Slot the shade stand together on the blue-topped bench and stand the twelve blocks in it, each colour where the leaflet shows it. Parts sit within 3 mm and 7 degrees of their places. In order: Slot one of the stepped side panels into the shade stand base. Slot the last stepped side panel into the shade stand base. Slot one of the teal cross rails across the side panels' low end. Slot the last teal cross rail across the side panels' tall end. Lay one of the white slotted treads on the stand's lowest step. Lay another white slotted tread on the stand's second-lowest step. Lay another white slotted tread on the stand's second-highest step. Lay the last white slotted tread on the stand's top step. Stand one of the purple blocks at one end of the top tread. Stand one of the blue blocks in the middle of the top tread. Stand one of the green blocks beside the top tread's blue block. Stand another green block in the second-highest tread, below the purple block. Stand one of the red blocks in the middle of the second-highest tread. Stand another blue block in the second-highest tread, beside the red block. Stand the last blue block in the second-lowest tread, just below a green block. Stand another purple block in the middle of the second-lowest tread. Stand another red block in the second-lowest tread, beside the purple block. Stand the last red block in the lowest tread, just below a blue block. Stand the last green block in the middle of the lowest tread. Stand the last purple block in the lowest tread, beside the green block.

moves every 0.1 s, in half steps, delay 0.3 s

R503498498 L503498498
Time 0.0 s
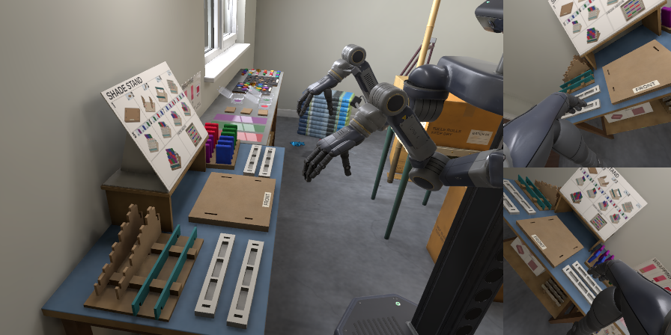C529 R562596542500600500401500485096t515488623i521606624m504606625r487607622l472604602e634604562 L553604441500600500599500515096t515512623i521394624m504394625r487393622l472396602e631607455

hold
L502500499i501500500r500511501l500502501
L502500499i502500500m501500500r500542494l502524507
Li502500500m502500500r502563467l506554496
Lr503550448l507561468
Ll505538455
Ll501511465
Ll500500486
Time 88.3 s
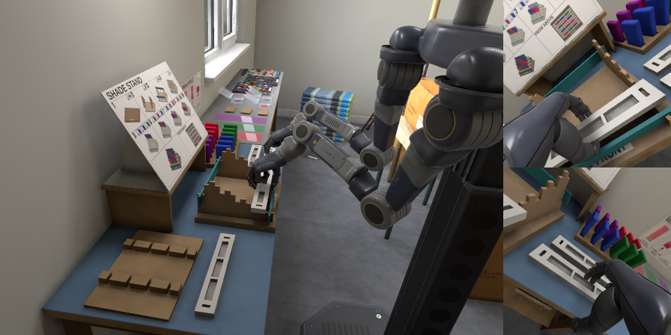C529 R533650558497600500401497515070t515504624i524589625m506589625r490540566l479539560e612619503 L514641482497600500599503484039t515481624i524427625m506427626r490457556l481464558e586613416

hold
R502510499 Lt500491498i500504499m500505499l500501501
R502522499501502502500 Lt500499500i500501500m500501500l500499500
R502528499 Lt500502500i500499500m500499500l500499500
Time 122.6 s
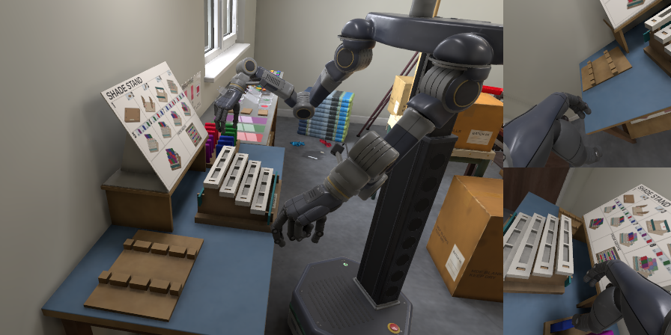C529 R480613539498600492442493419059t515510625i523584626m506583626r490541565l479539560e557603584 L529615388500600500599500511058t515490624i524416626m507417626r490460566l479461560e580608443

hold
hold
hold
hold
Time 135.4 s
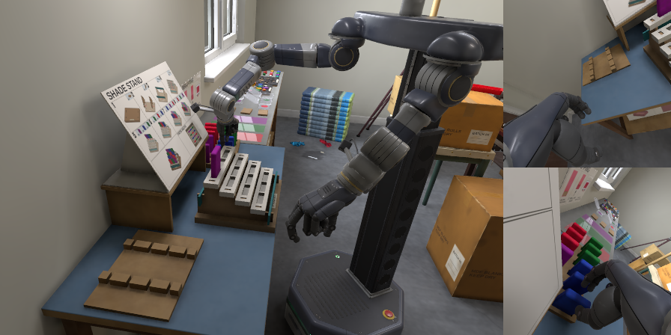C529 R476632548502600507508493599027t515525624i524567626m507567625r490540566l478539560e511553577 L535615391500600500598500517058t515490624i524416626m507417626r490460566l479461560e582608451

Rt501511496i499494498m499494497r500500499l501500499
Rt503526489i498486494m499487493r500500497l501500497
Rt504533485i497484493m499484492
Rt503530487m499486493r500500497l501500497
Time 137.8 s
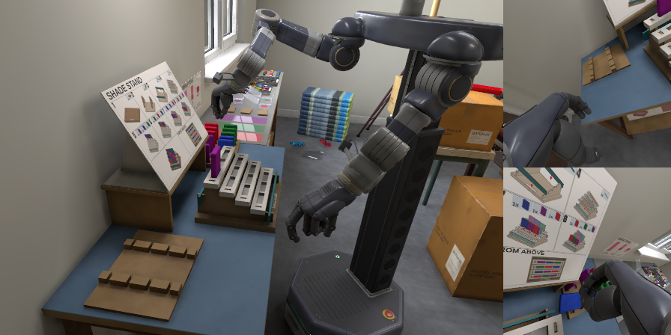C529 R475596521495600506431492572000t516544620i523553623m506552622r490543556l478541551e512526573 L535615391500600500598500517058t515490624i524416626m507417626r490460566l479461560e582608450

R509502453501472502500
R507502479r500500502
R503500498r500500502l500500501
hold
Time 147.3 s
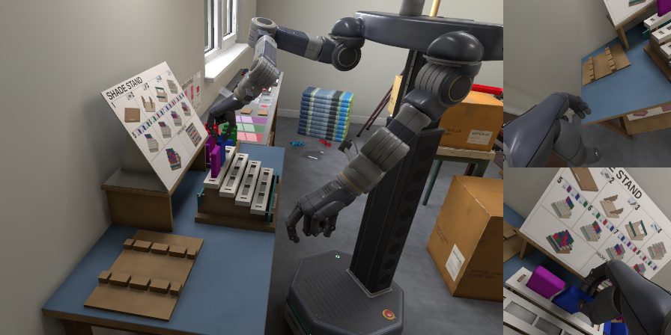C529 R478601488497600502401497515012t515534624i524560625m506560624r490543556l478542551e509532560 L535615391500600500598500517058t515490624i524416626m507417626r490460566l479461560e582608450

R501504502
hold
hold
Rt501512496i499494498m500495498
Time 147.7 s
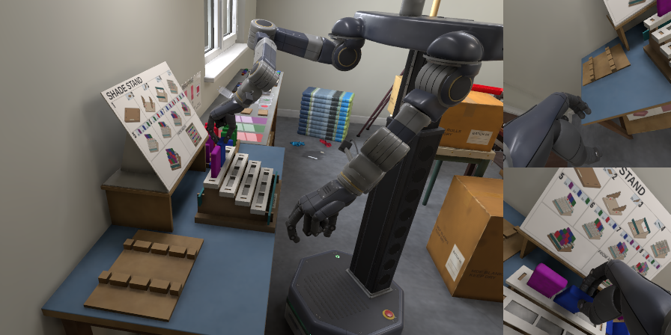C529 R478604488497600502401497515011t515534624i524560625m506560624r490543556l478542551e509533560 L535615391500600500598500517058t515490624i524416626m507417626r490460566l479461560e582608451

Rt499500500i500499500m500499500
Rt500499500i500502500m500501500
Rt500498500i500503500m500503500
Rt500497500i500504500m500504500
Rt500492500i500508500m500509500r500499502l500499501
Rt500489500i500510500m500510500r500497503l501497503
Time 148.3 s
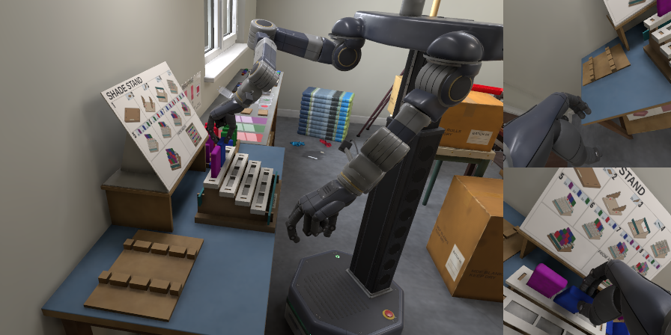C529 R478604488497600502401497515015t515531624i524562625m506561624r490543556l478542551e509533560 L535615391500600500598500517058t515490624i524416626m507417626r490460566l479461560e582608451

Ri500508500m500508501r500498506l500499504
Ri500505500r500499504l500499503
Rr500500503l500501504
Rm500501500r500500502l501499504
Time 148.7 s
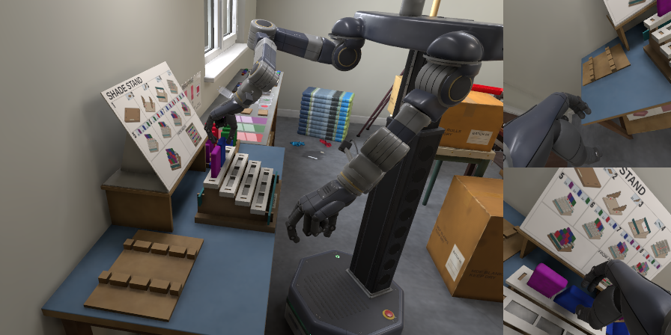C529 R478604488497600502401497515034t515522624i524571625m507571624r490541558l478540553e509533560 L535615391500600500598500517058t515490624i524416626m507417626r490460566l479461560e582608450

Rr500500502l501499504
Rr500500502
Rr500500502
R503488500r500500502
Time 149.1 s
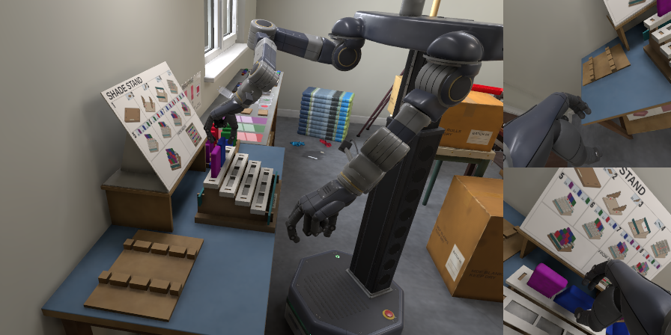C529 R478604488497600502401497515039t515520624i524574625m507574625r490540562l478540557e509533560 L535615391500600500598500517058t515490624i524416626m507417626r490460566l479461560e582608450

R503470500
R504462512501504502500e505474506
R508468529503510500500
R509486551500518500500
R509506574500528500500
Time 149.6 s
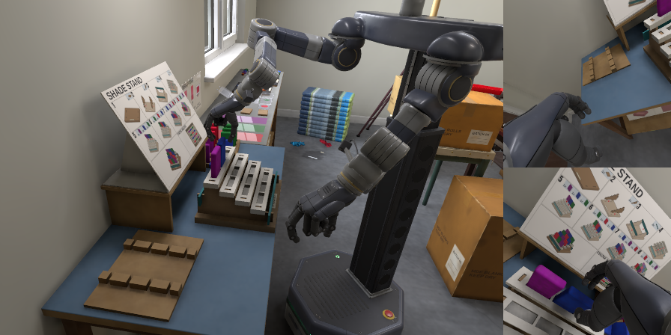C529 R478601488497600502401497515040t515519624i524574625m507574625r491540565l479539559e509532560 L535615391500600500598500517058t515490624i524416626m507417626r490460566l479461560e582608450

R508518588501534502500e505504542
R502524590501536502500e506502541
R499526587501536502500
R499526587503536500500
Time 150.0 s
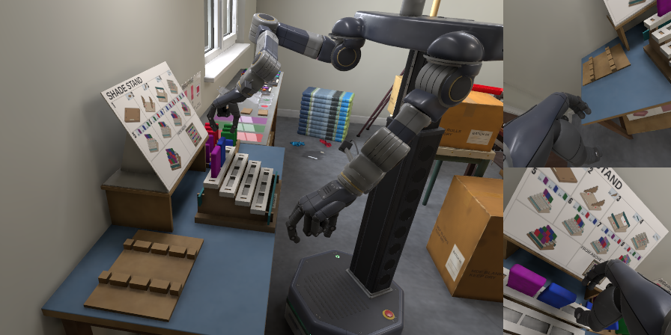C529 R480598499497600503404496528040t515519624i524574625m507574625r491540566l479539559e510529566 L535615391500600500598500517058t515490624i524416626m507417626r490460566l479461560e582608450

R498526588503536500500e508512539
R498526588501536502500e510512543
R499526587501536502500e512512541
R499528587501536502500e512516539
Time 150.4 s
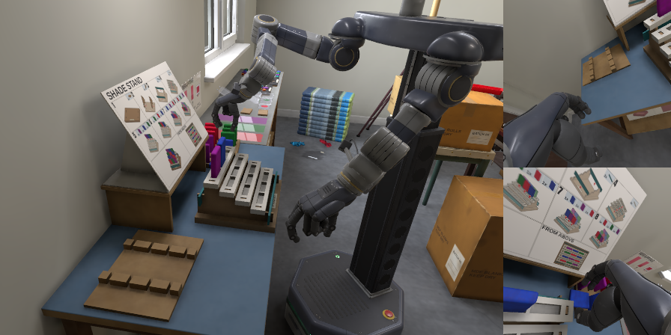C529 R480603518497600505416495553040t515519624i524574625m507574625r491540566l479539559e512531576 L535615391500600500598500517058t515490624i524416626m507417626r490460566l479461560e582608450

R499526587501536502500e515516542
R501526588501536502500e516518540
R499528590501536502500e518518539
R499528590501536502500e520514538
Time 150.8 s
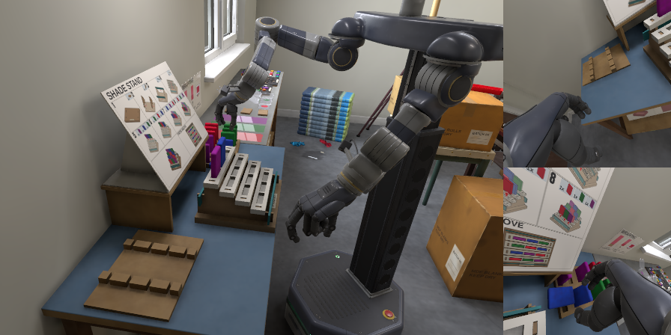C529 R479610538498600506433494574040t515519624i524574625m507574625r491540566l479539559e515534586 L535615391500600500598500517058t515490624i524416626m507417626r490460566l479461560e582608450

R502530590500536500500e521514537
R500530591501536502500
R499526590501534502500
R501526588501534502500
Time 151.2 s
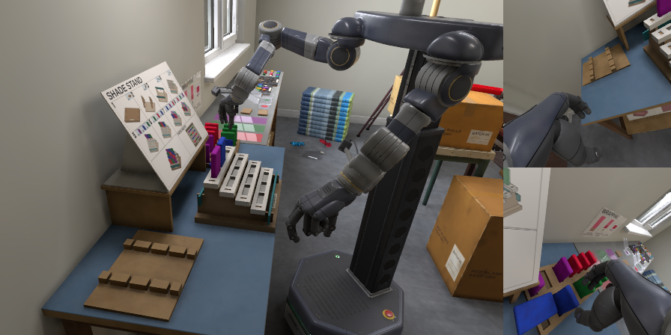C529 R479616557498600507457493590040t515519624i524574625m507574625r491540566l479539559e519537595 L535615391500600500598500517058t515490624i524416626m507417626r490460566l479461560e582608451

R501526588501536502500e520514525
R501526588501536502500
R499524574503530500500
R501524550503520500500
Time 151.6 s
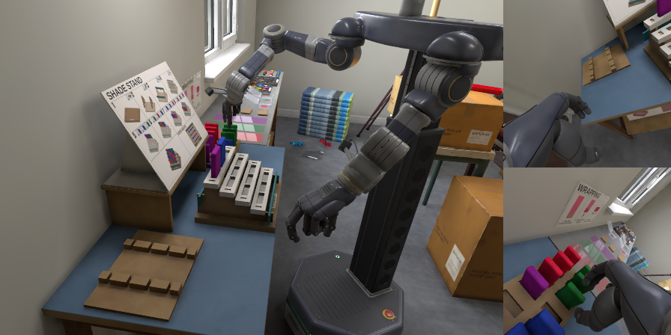C529 R479623577500600508482492598040t515519624i524574625m507574625r491540566l479539559e525541604 L535615391500600500598500517058t515490624i524416626m507417626r490460566l479461560e582608450

R504518528501510502500
R503508510
hold
R502498499500500500500
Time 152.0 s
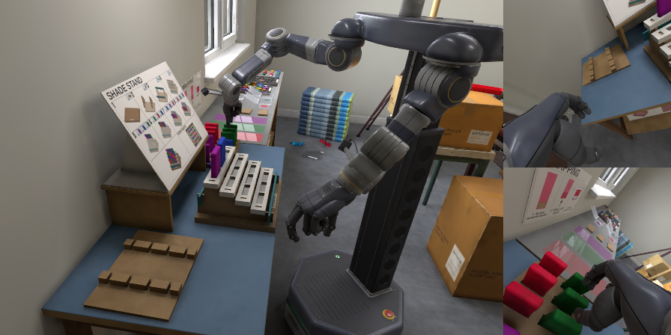C529 R479629593501600509504491600040t515519624i524574625m507574625r491540566l479539559e529545608 L535615391500600500598500517058t515490624i524416626m507417626r490460566l479461560e582609450

hold
hold
hold
hold
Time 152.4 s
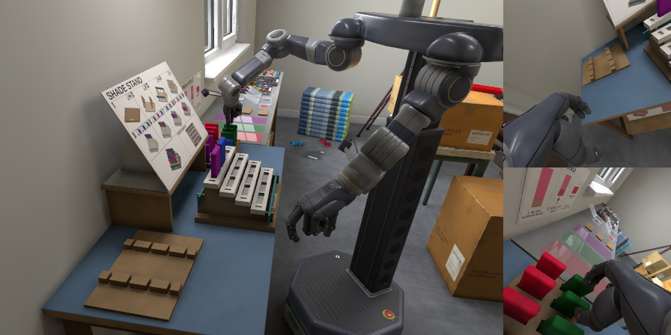C529 R479630595501600509506491599040t515519624i524574625m507574625r491540566l479539559e529546608 L535615391500600500598500517058t515490624i524416626m507417626r490460566l479461560e582609450

R503496498
hold
R503498498
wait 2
R502512499t500503500i500496500m500496500
R503526498500502500500t500511500i500489500m500488500
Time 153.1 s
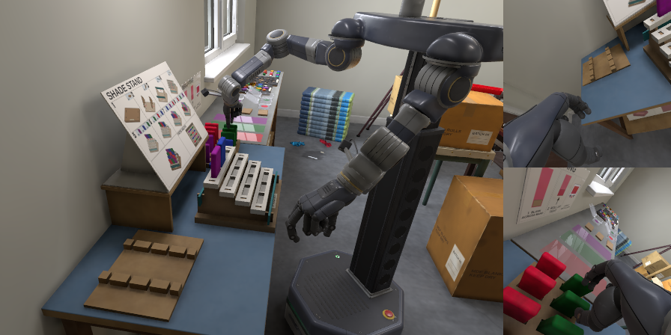C529 R479630595501600509506491599040t515519624i524574625m507574625r491540566l479539560e529546608 L535615391500600500598500517058t515490624i524416626m507417626r490460566l479461560e582609450

R504528499i500489500m500488500e493516491
R503522500t500510500i500488500m500489500e494512492
R503512500t500508500i500495500e496508495
Rt500502500i500496500e498506497
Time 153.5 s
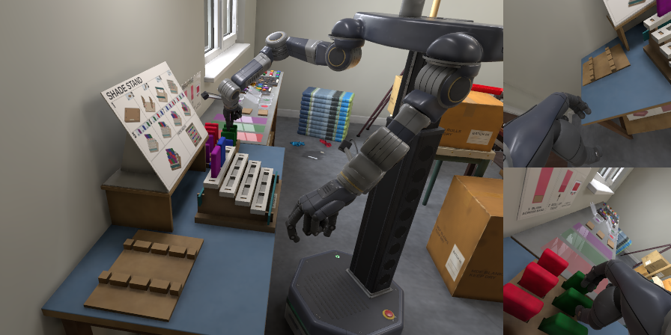C529 R479634594501600509507491599026t515526624i524567625m507567625r491540566l479539560e529548608 L535615391500600500598500517058t515490624i524416626m507417626r490460566l479461560e582609450

Rt501505498i499497499m499496498
Rt502521492i498489496m499489494r500500498l500500498
Rt504533485i497484493m499483491r500500497
R502496499t503531486m499485492l501500497
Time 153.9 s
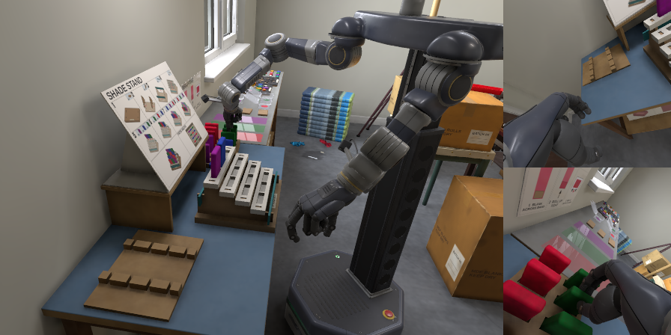C529 R479636595501600509507491599015t515531625i524560626m507560626r491540566l479539559e528549607 L535615391500600500598500517058t515490624i524416626m507417626r490460566l479461560e582608451

R502482499t504531486i497484494m498484493r500500497
R502466499500498500500t503530487r500500497l501501497
R504448502500494500500t503528488i497485494m500485493e507464509 Le499502498
R505430503500488500500t503526489i497486494m501487493r499500497l500500498e513452513
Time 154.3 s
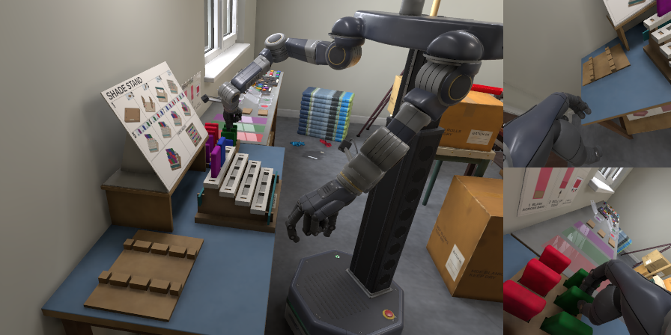C529 R479636594501600509507491599011t515533623i524559625m506559625r491540563l479539557e528549607 L535615391500600500598500517058t515490624i524416626m507417626r490460566l479461560e582608451

R507416499500478500500t502523492i498488496m501489495l500500498e521442517
R508410491500468500500t502520493i498490497m499490496r500501497l500500498e530432519
R509418475500464500500t501518494i498491497m499491496r500501498l500501498e523442510
R508432458500464500500t501516495i498492497m499492496
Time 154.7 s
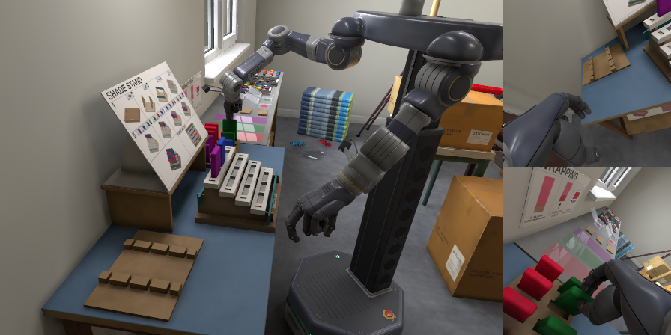C529 R479623595501600509500491600011t515532624i524559625m506558625r490540559l479539554e530542609 L535615391500600500598500517058t515490624i524416626m507417626r490460566l479461560e582608450

R506448439500464500500t501514495i499493497r499501499l500501499
R505462422500464500500m500493497l500501499e490500490
R504470411500464500500t501517495m500492497r500502499e479516486
R505478405500464500500t502522493i498491497m500490496e471514479
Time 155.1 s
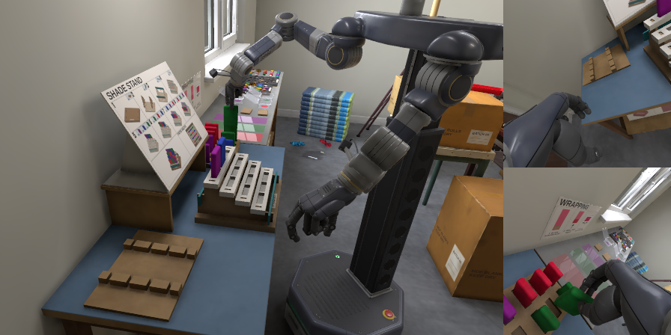C529 R480607588498600509473491596012t515532624i523559625m506558625r490541557l479540552e536529612 L535615391500600500598500517058t515490624i524416626m507417626r490460566l479461560e582608450

R506482404500464500500t502524491i498489496m499489495e465510469
R507484405500464500500m499488494e464512464
R505484405500464500500t502521492m499489494
R503484406497464500500t502520493i498490497m499489495
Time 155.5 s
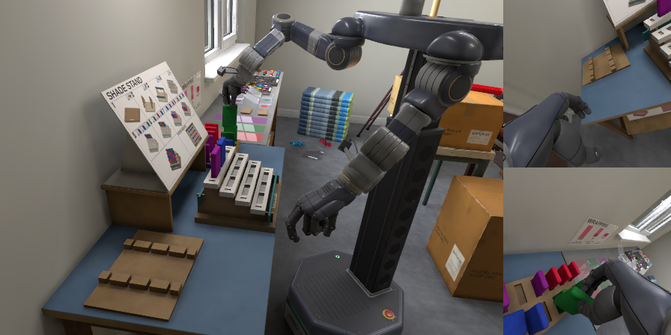C529 R481601568496600508447491585012t515532624i523559625m507559626r490543556l478541551e532530609 L535615391500600500598500517058t515490624i524416626m507417626r490460566l479461560e582608450

R504486408497464500500m499490495e470496458
R504486408500464500500t501519493e469494453
R506488407500464500500t501518494i499491497m499491496e469498451
R504490408498464501500t501517494e473500453
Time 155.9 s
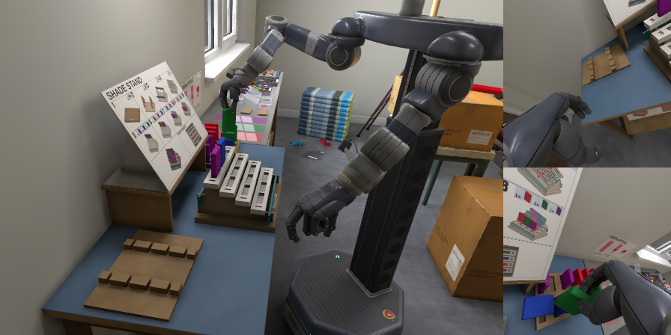C529 R481598548494600506426492567012t515532624i523559625m506559625r490543556l478541551e524532601 L535615391500600500598500517058t515490624i524416626m507417626r490460566l479461560e582608450

R504492408498464501500t501516495i499492497m499492496e475502451
R505496409500464500500e476502450
R509502411500464500500e479504453
R510508419498468501500e481508454
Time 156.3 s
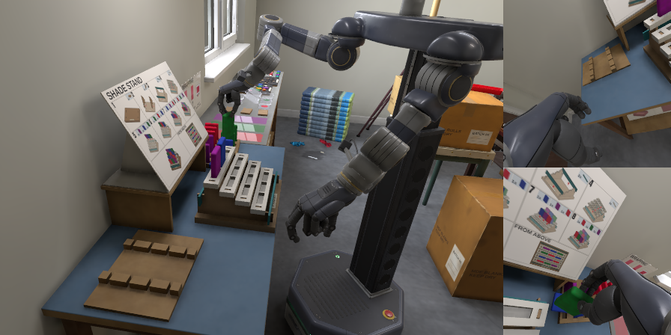C529 R481596529493600505412492547012t515532624i523559626m506559625r490543556l478541551e518531590 L535615391500600500598500517058t515490624i524416626m507417626r490460566l479461560e582608450

R504514441498476501500t501518494e487510467
R500518464498484501500
R498512484t501519493i499492497m500491496
R500502497499498498500
